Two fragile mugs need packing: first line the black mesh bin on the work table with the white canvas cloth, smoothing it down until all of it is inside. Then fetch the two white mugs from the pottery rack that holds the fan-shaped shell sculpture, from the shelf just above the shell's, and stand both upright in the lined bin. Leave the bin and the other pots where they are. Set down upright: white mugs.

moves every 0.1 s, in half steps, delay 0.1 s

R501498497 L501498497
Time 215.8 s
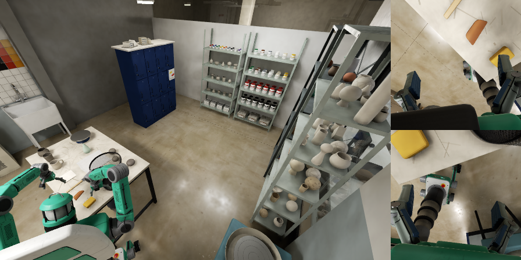C539 R318806422500600500590500543115e387709399 L227793428500600500590500543116e243717346

R501494497 L501494497
R502488499e497492504 L501488497e498496505
R502478499e496482505 L501478497e498484505
R501468497e496472505 L501468497e497474506
R501460497e496466505 L502460499e497468506
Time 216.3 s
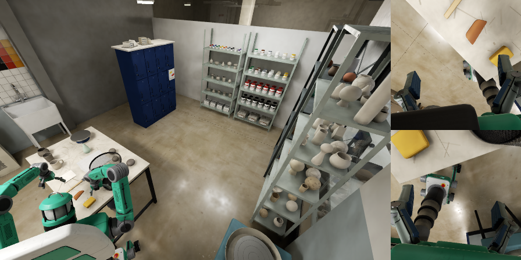C539 R318804422500600500590500543115e388707399 L227791427500600500590500543116e243715346

R501452497e497460504 L502452499e498462505
R501444497e501458502 L501444497e500460504
R501446497e499458503 L501446497e500460504
R502450499e497460504 L501448497e498462505
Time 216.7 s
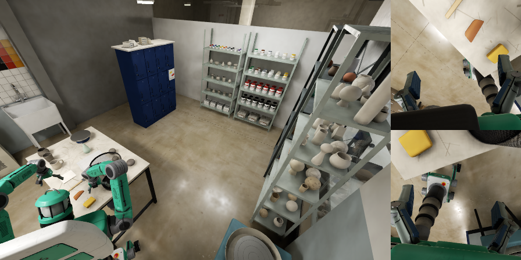C539 R318795422500600500590500543115e388698398 L227782428500600500590500543116e243707346

R500458500e496462505 L501456497e497464506
R499458498e496462505 L501458497e497464506
R501456497e496460505 L501456497e498462505
R501456497e497460506 L501456497e498462505
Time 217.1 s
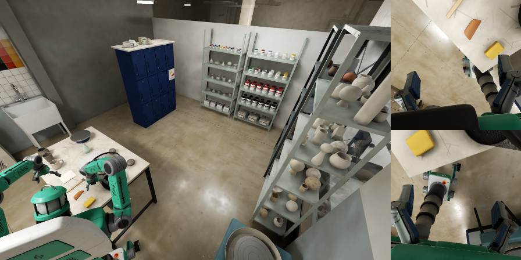C539 R317785422500600500590500543115e388690398 L227772428500600500590500543116e243698346

R503456496e498460505 L501454497e498462505
R501458497e496460505 L501456497e497464506
R501454497e497460504 L501454497e498462505
R501456497e496460505 L501458497e498462505
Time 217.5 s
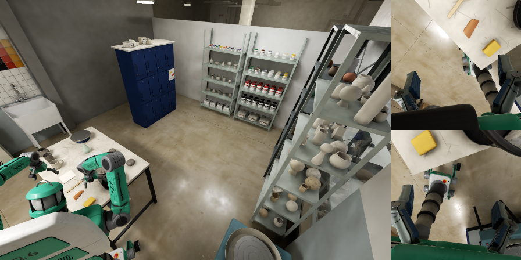C539 R318776422500600500590500543115e388680398 L226763428500600500590500543116e243689346

R502454499e496460505 L501456497e498462505
R502454499e496460505 L501454497e497462506
R501456497e497460506 L502454499e497462506
R501454497e496460505 L502452499e498462505
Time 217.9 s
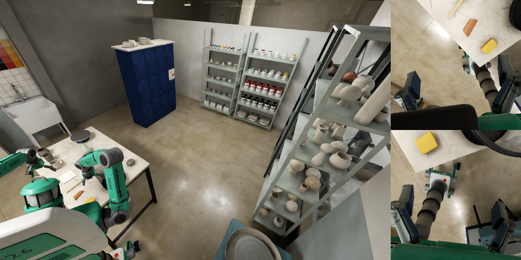C539 R318767422500600500590500543115e388671398 L226754428500600500590500543116e243680346

R501454497e496460505 L501454497e498462505
R501456497e496460505 L503456496e498462505
R501456497e497460506 L503458496e498462505
R502454499e496460505 L501454497e498462505
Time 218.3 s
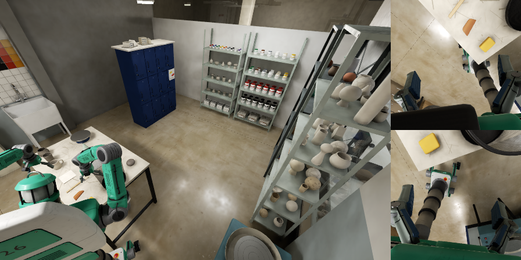C539 R318758422500600500590500543115e388662398 L227745428500600500590500543116e243671346

R502454499e496460505 L501454497e497462506
R501456497e496460505 L501454497e497462506
R501460497e495460507 L501458497e498462508
R501466497e491462509 L501466497e498464508
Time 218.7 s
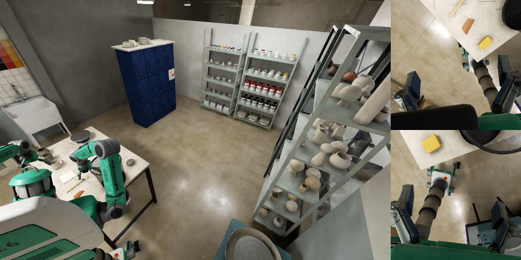C539 R318749422500600500590500543115e388653398 L227736428500600500590500543116e243661346

R501476497e493472508 L501476497e498476508
R501486497e496488505 L501486497e498490508
hold
hold
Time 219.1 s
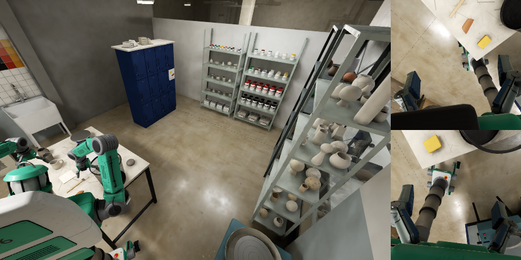C539 R318745422500600500590500543115e387647399 L227731428500600500590500543116e243655346

hold
hold
hold
B500499501
B499495503
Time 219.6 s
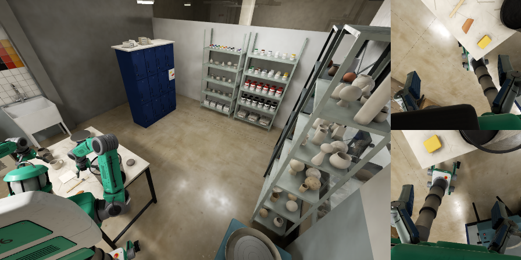C539 R317744422500600500590500543115e387647399 L227731427500600500590500543116e243655346

B499490507
R506496499 B498485511
B498480515
B497474518
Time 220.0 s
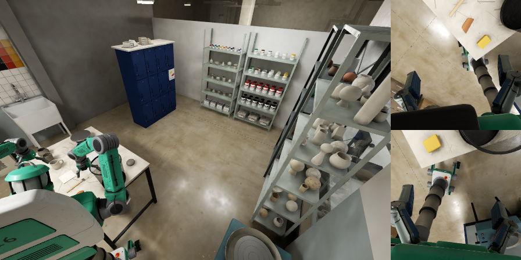C539 R318744423500600500589500545115e390647401 L227731426501600500589500545116e246655346

B497469522
B496464526
B496460529
B495456532
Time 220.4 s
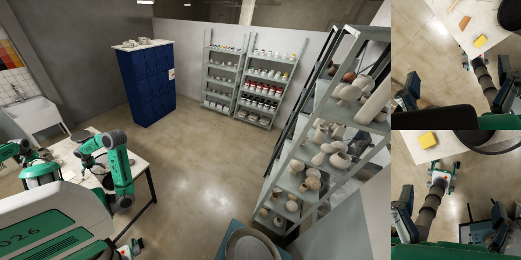C539 R325744427500600500586500551115e397647409 L234731424500600500586500551116e257655345

B495452535
B495447538
B495443541
B494440543
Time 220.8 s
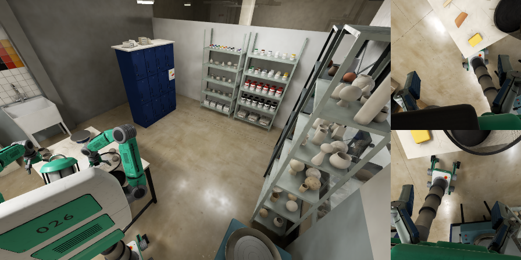C539 R334744433500600500580500560115e407647422 L244731420500600500580500560116e274655344

B494437545
B494433548
B494431550
B494429551
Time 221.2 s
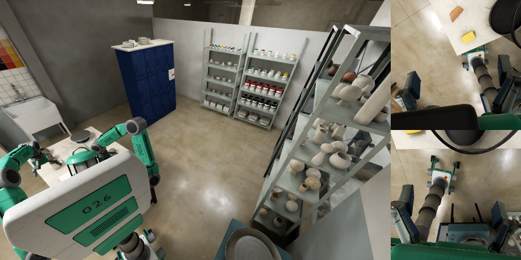C539 R344744443500600500571500570115e418647442 L257731418500600500571500571116e296655347

B494427552
B494426553
B494425555
B494424555
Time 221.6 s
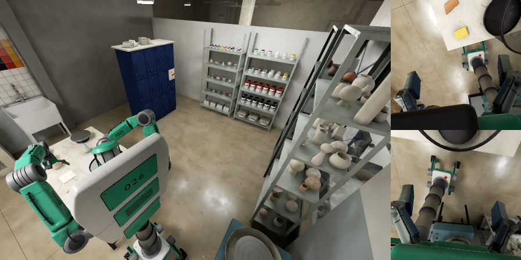C539 R354744455500600500559500581115e427647465 L272731417500600500559500581116e321655353

B494423555
B494423555
B494424555
B494424555
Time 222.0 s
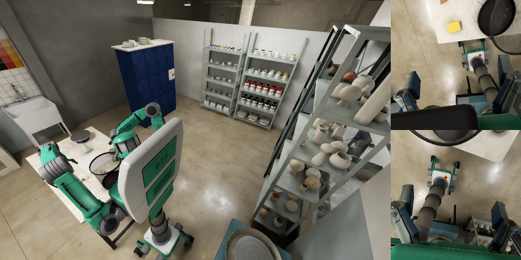C539 R363744470500600500545500589115e432647491 L287731419500600500545500589116e346655363

B494426553
B494428552
B494429551
B495431549
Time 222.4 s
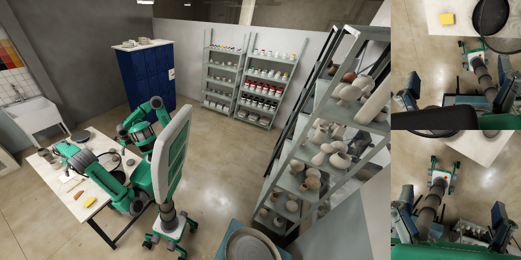C539 R368744485500600500531500595115e433647517 L301731423500600500531500595116e369655377

B495433548
B494437546
B494440544
B495443541
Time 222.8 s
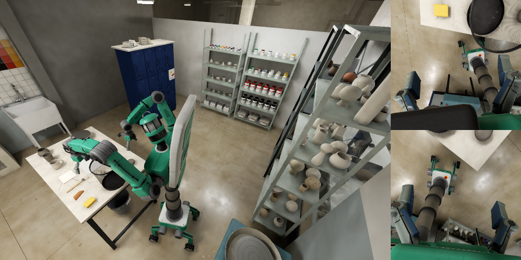C539 R371744500500600500517500599115e431647540 L313731429500600500517500599116e387655393

B495447538
B495451535
B496455532
B496460529
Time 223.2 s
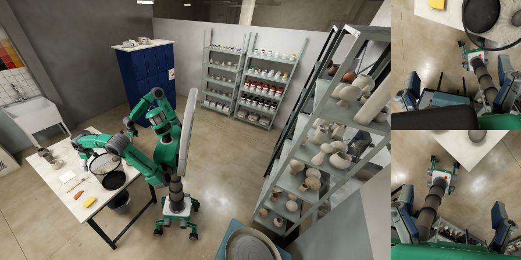C539 R372744512500600500506500600115e426647559 L322731435500600500506500600116e400655407

B496464526
B497469523
B497474519
B497480515
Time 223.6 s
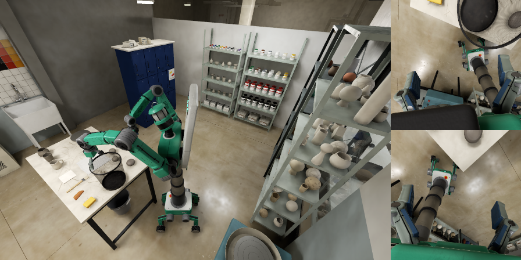C539 R371744519500600500499500600115e422647571 L328731439500600500499500600116e408655417

B498485511
B499490507
B500495504
B500496502
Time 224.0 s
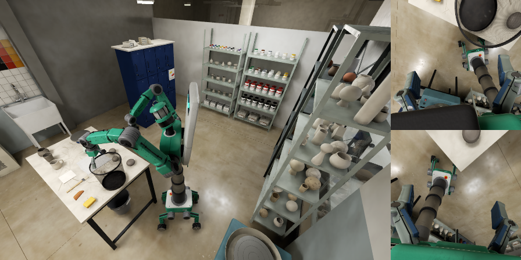C539 R371744522500600500496500600115e420647576 L330731441500600500496500600116e411655422

B500491503
B500483505
B500474508
B500465511
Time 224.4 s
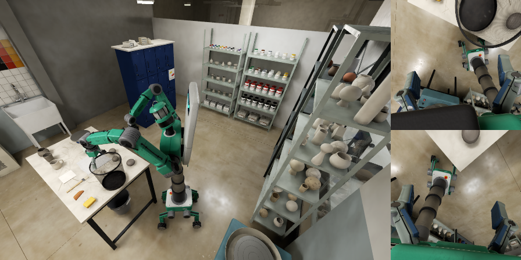C539 R371744523500600501495499600115e419647580 L330731441500600501495499600116e412655426

B501458514
B501452517
B501447519
B501442520
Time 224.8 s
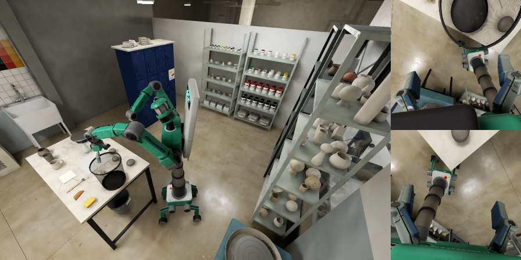C539 R368744539500600500490500600115e415647596 L332731456500600500490500600116e413655442

B502437521
B502433523
B502430524
B502428525
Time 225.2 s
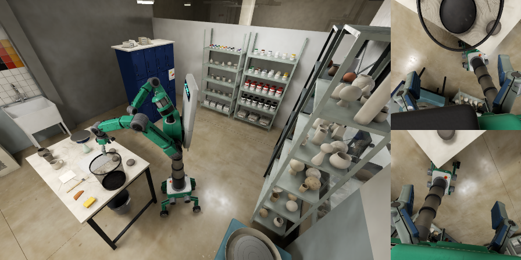C539 R363744559500600500484500599115e407647618 L332731474500600500484500599116e415655464

B502427525
B502426525
B501428524
B501431523
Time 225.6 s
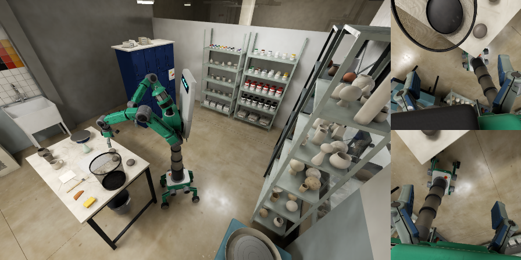C539 R356744583500600500477500597115e395647644 L332731495500600500477500597116e415655491

B502434522
B502437521
B501443520
B501449518
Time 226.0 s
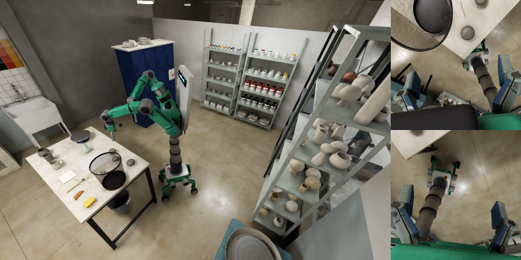C539 R348744604500600500470500596115e383647666 L329731514500600500470500596116e413655515

B501455515
B501461513
B500469511
B500477508
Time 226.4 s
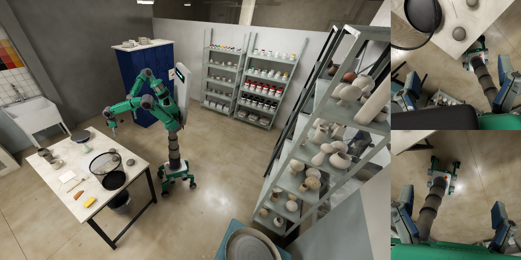C539 R342744617500600500466500594115e374647681 L327731527500600500466500594116e411655532

B500485505
B501493502
B503497501
B509495503
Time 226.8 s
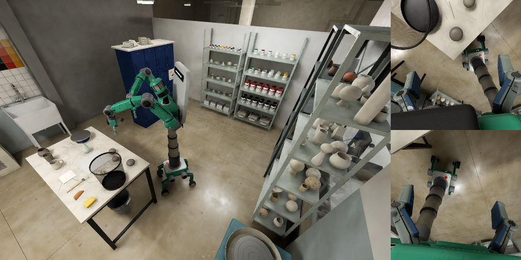C539 R340744621500600500465500594115e370647686 L327731530500600500465500594116e410655538

B517490506
B524484509
B531479511
B538475513
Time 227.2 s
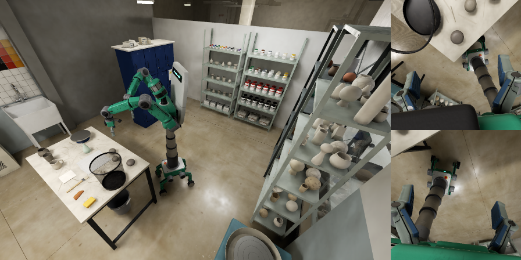C539 R333744618500600501463499593115e362647687 L321731527500600501463499593116e403655539

B544472515
B548469516
B552468518
B557466520
